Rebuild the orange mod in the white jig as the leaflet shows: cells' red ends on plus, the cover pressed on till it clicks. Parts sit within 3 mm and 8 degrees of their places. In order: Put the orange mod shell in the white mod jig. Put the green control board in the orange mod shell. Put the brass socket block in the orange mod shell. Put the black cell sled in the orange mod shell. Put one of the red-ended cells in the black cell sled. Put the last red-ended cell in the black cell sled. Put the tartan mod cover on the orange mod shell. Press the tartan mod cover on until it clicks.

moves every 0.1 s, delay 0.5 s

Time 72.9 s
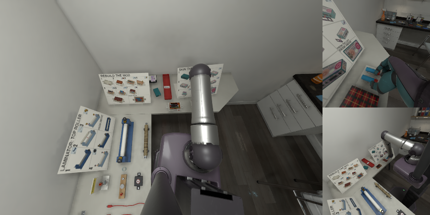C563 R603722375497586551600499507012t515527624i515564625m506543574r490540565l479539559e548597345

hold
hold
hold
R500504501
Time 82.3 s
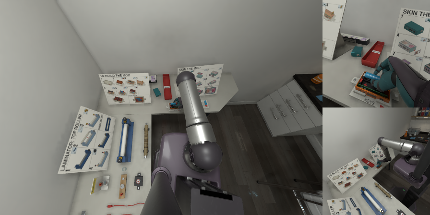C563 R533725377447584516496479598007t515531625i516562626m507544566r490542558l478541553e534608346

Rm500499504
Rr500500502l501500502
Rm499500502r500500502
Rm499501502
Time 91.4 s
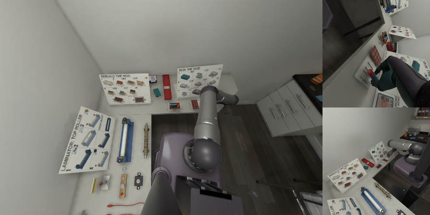C563 R611725381496586550400499493005t514532625i515560626m506544565r490542558l478541553e571630340

R484487503501509500500
R470485505501517499500e458478516
R458488506501523499500
R444491504501529500500
R435493502501533500500t502510497i502490497
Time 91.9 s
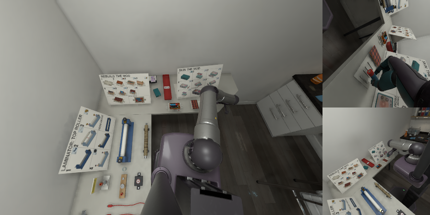C563 R611725381497586550400499494005t514532625i515561626m506544566r490542558l478541553e570629341

R430495498501535500500t502512497i502489497m500500499r499501499l500500499
R428496495501536499500t502513496i502488496m500500498e422460496
R428496493500536499500t502514496i502487496r500501498e425461490
R430496491500537499500t502515495i502485495m500501498l500501499e424465483
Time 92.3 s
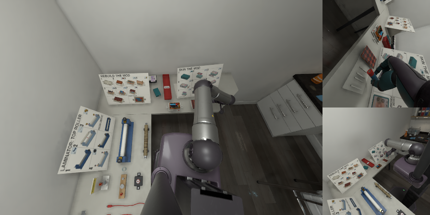C563 R600719383509586551401500517005t514532625i515560626m506544566r490542558l478541553e555619345

R433497490500537499500
R436498489501537499500
R439498489501536499500
R441498488501536499500
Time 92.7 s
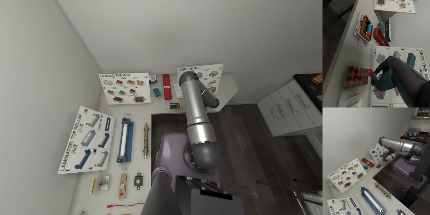C563 R578718382528585545416500554005t515533625i516560626m506544564r490543557l478541552e531606345

R443500487500535499500
R446502486500534499500
R452505488500530499500
R458508489500524499500
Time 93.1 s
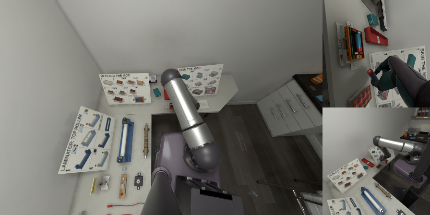C563 R558718379545584530444500583005t515533625i516560626m506545563r490543556l478542551e508597337

R470510493501516500500
R480510497501509500500
R491508500501505500500t501513497i502487496
R497505500t501508498i501491497
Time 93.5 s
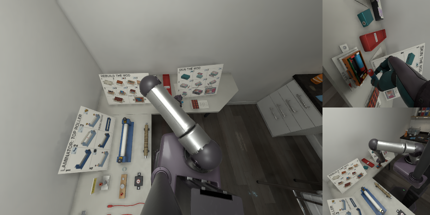C563 R541718374554584510480501598005t515533625i516560626m506545563r490543556l478542551e485596321

Rt501507498i501492498m500499501r500500501l501499501
Rt501508498m500499502r500499501
Rr500499502
Rm500500502l500500501
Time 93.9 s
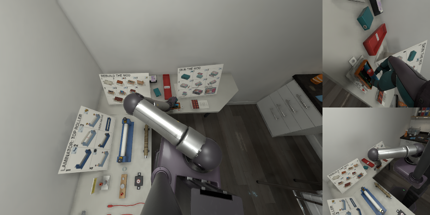C563 R533722372555584502495501600005t515533625i516560626m506545563r490543556l478542551e472606307

hold
hold
hold
hold
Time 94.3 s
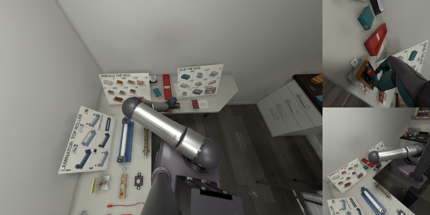C563 R533722372555583502495501600005t515532625i516561626m506544565r490542558l478541552e471607306

hold
R502500499
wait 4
R501500499
R502501499501499500500
R502503499
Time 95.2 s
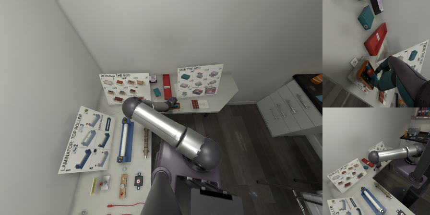C563 R533723372555583502495501600005t515532625i516561626m506544566r490542558l478541553e471607306

R502503499
R501504499
R501503499
R501503499
R500501499
R499500499
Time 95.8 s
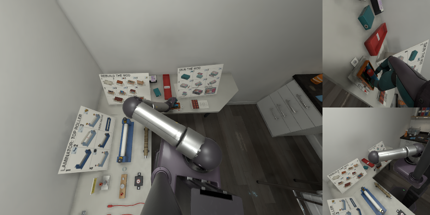C563 R533724372555583503494500600005t515532625i516561626m506544566r490542558l478541553e472608307

hold
R499499498500500501500
R501499498500500503500
R502499499500500504500
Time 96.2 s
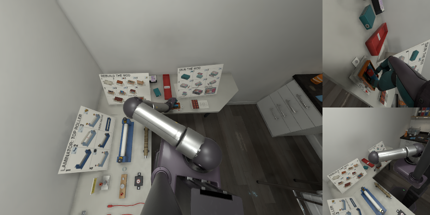C563 R533725372555583503494500600005t515532625i516561626m506544566r490542558l478541553e472609307

R503499499500500505500
hold
R502499499500500503500
hold
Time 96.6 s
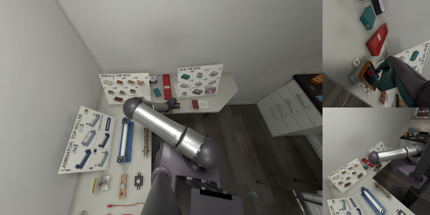C563 R533725372554584503494500600005t515532625i516561626m506544566r490542558l478541553e472608307

R501499499
hold
hold
Rt500504499i500496499
